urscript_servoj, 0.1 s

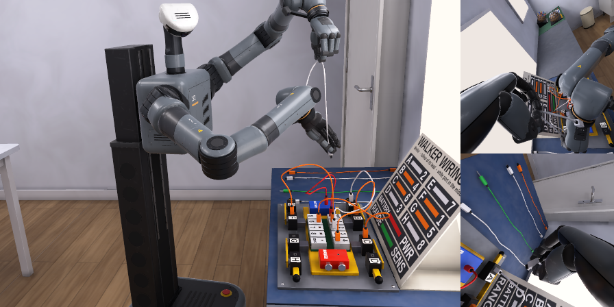R joints 54 49 -41 108 -119 66 138, 559 -18 208, 63 -17 -76, 6 98 -17, 0, tips 13 42 122, 25 60 126, 6 52 123, -13 50 121. L joints 113 59 -68 98 116 -70 12, 530 -20 483, 0 -1 -100, -53 85 -1, 0, tips 18 -38 108, 24 -50 109, 6 -45 63, -14 -43 56. Torso joints 558. Base. Camera 609 -1358 623, -26 92 -30, 97 26 -5
servoj([0.9384, 0.8540, -0.7081, 1.8912, -2.0843, 1.1523, 2.4031]) # right
rq_move(255) # right
set_thumb([0.013, 0.042, 0.122]) # right
set_index([0.025, 0.060, 0.126]) # right
set_middle([0.006, 0.052, 0.123]) # right
set_ring([-0.013, 0.050, 0.121]) # right
servoj([1.9776, 1.0319, -1.1857, 1.7030, 2.0190, -1.2291, 0.2128]) # left
rq_move(255) # left
set_thumb([0.018, -0.038, 0.108]) # left
set_index([0.024, -0.050, 0.109]) # left
set_middle([0.006, -0.045, 0.063]) # left
set_ring([-0.014, -0.043, 0.056]) # left
set_torso([0.558])
set_base([0.000, 0.000, 0.0000])

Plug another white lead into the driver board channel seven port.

set_thumb([0.021, 0.068, 0.110]) # right
set_index([0.023, 0.036, 0.116]) # right
set_middle([0.006, 0.046, 0.120]) # right
set_ring([-0.013, 0.051, 0.121]) # right
rq_move(254) # left
set_thumb([0.019, -0.049, 0.102]) # left
set_index([0.023, -0.040, 0.102]) # left
set_middle([0.006, -0.045, 0.064]) # left
set_ring([-0.013, -0.042, 0.057]) # left
set_base([0.000, 0.000, -0.0001])
